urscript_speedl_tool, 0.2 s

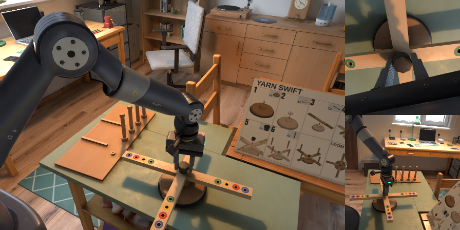R 50 581 548, 0 100 0, -98 0 20, 35. Base. Camera 682, 1 57 82, 100 -2 0

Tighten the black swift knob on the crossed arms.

speedl(in_tool([0.001, 0.000, 0.002, 0.00, 0.00, 0.00]), a=5)
rq_move(143)
set_base([0.000, 0.000, 0.00])
